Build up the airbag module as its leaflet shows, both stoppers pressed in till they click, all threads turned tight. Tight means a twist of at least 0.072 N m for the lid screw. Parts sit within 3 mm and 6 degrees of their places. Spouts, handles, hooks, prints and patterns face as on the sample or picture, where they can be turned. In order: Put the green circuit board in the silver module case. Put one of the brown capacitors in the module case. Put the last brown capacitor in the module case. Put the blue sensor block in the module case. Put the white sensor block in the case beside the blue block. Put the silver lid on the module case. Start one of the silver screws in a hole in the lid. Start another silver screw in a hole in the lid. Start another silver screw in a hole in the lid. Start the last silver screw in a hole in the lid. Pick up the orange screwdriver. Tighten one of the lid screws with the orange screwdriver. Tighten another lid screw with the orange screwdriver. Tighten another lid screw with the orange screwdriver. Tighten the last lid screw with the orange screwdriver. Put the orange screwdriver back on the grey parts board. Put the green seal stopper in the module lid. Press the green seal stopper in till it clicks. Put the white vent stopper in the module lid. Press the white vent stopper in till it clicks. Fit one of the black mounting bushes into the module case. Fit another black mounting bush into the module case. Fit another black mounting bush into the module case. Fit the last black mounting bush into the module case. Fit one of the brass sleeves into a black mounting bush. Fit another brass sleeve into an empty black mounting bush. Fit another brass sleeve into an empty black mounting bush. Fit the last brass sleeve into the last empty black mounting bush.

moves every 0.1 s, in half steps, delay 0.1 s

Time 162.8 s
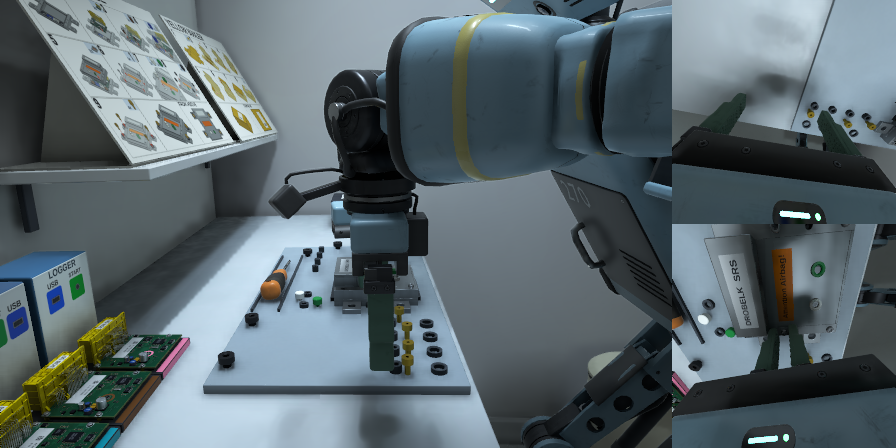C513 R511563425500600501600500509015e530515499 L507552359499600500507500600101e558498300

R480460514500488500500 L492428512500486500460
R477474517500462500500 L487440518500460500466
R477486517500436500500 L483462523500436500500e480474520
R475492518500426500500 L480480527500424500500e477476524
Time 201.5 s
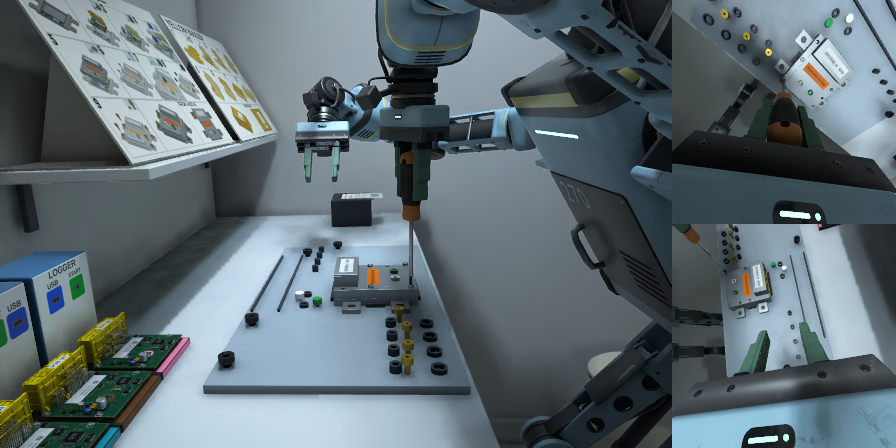C513 R491531489495575434400500507043e559518558 L526532424498600500458499591033e533467348

L502504499
hold
L500504500
L500504500500508500500
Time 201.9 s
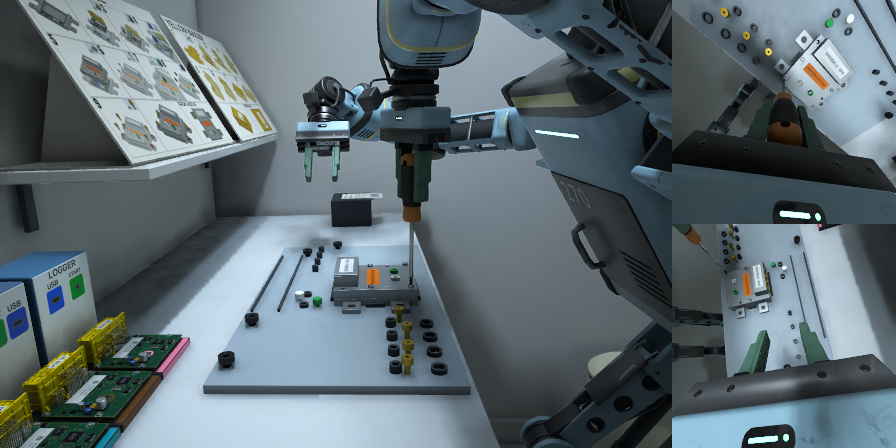C513 R491531489495575434400499507043e559518558 L526532425498600500458499591033e533468348

L500504500500546500500
L499504498499588498500
L499506498499608498500
L499506498499610498500e487528494
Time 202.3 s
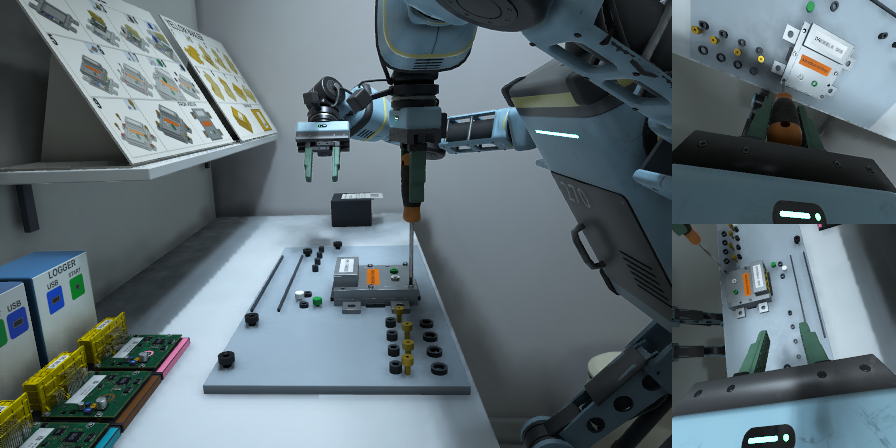C513 R491531489495575434400499507043e559518558 L526532424498600500500500600033e531471347

L499506498498604501500
L500506500498598501500
L499506498498600501500
L499506498500608500500e490528497
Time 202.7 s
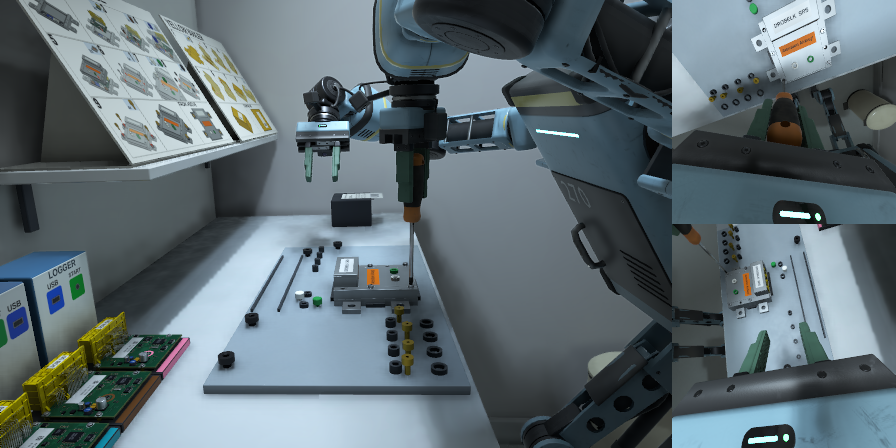C513 R492531489495575434400499507043e559518558 L526532424498600500569502572033e529477347

L499506498499612498500
L497506499498610501500e492522501
L497506499498612501500
L497506499498612501500
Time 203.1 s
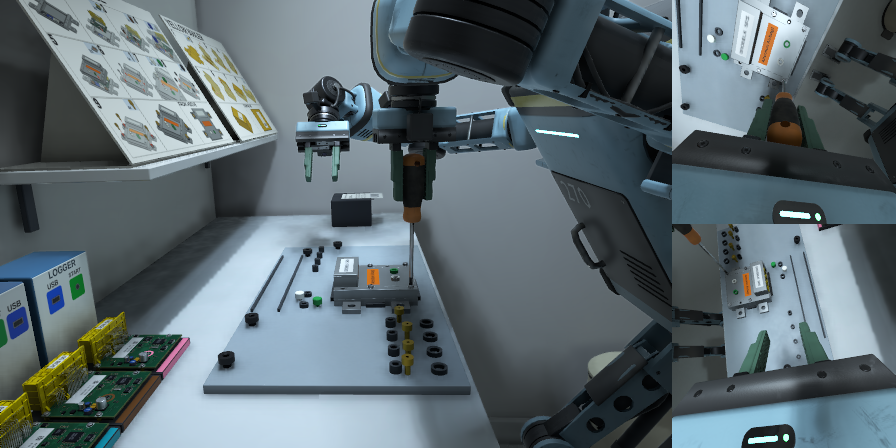C513 R491531489495575434400499507043e559518558 L526532424498600500600502509033e527482347

L497506499498612501500e493524503
L497506499498612501500
L497506499498612501500
L498506501498612501500e494520507
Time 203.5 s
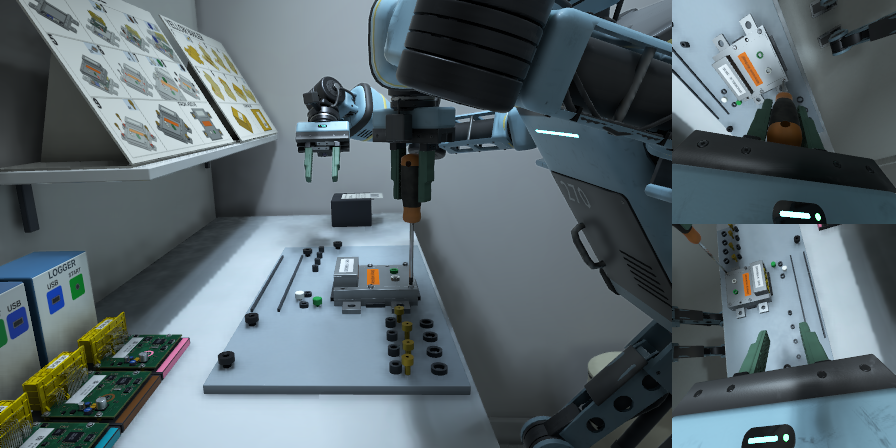C513 R492531489495575434400500507043e559518558 L526532424498600500573501432033e525487347

L498506501498612501500
L498506501498612501500
L498506501497610499500e495518504
L498506501497612499500
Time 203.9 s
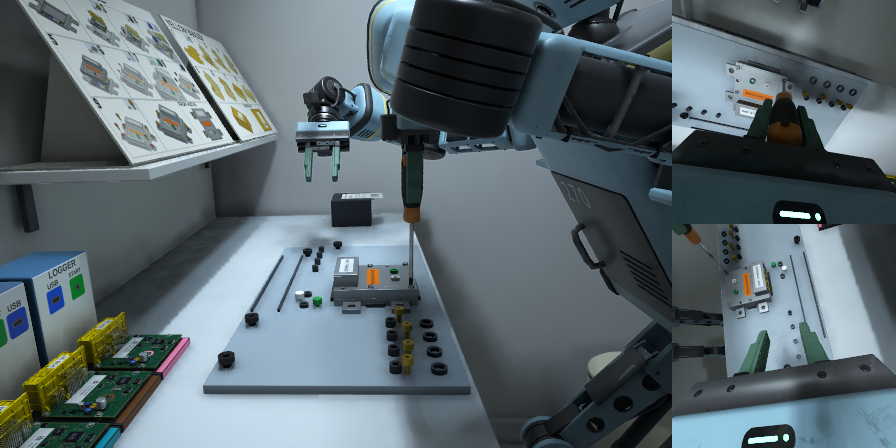C513 R492531489495575434400499507043e559518558 L526532424498600500488500401033e524492348

L498506501498612501500
L500506500500610500500e497512499
L500506500500604500500e503492497
L500506500498590501500
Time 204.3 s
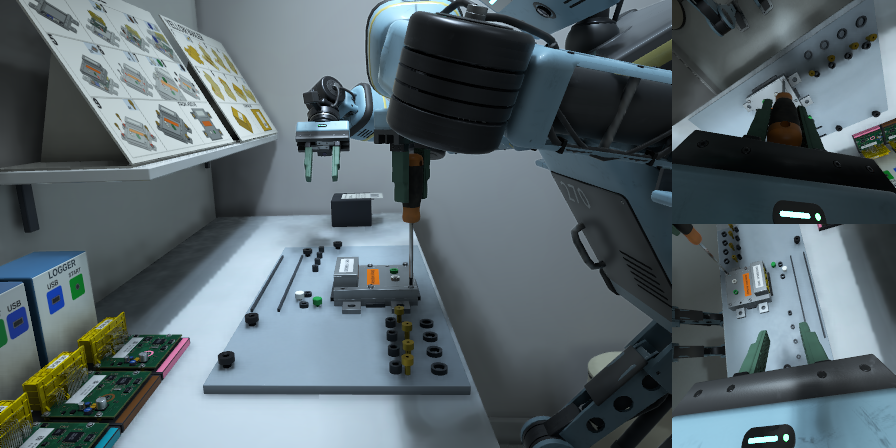C513 R492531489495575434400499507043e559518558 L526532424498600500425498433033e523495349

L498506501498556501500e500500500
hold
L497506499500504500500
hold
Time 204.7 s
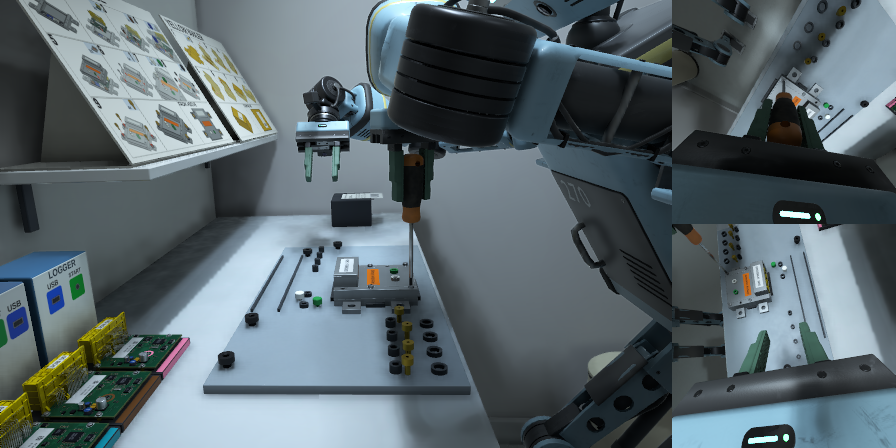C513 R492531489495575434400499507043e559518558 L526532425498600500405498470033e523493349

L499506498500500500500
L500500500500490500500
L500494500498478501500
L500492500500456500500
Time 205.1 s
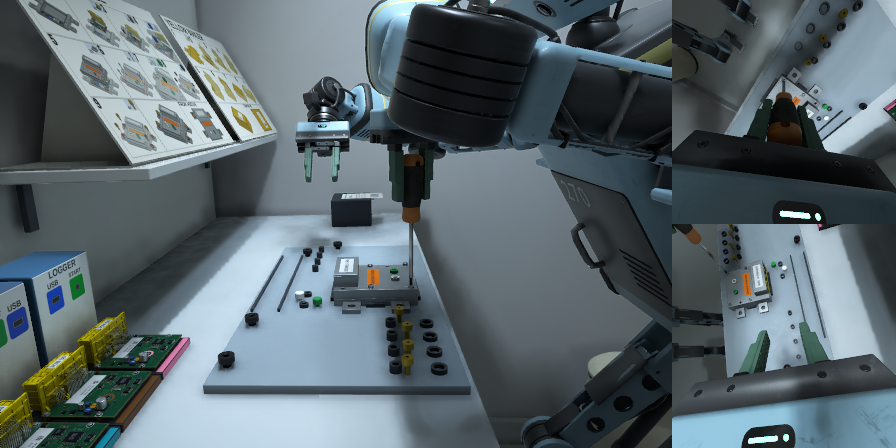C513 R491531489495575434400500507043e559518558 L526532424498600500406498465033e523494348

L499494498501432502500
L499498498501412502500e505482496
L499500498502398499500
L499500498502392499500e507478491
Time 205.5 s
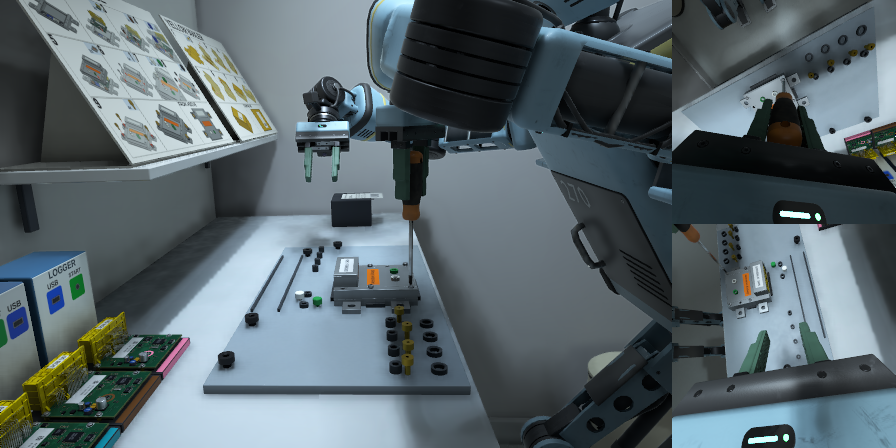C513 R491531489495575434400500507043e559518558 L526531424498600500439498421033e524491348

L500498500501390502500
L502498499501390502500e508472499
L502500499502390499500
L502500499502392499500e509476495
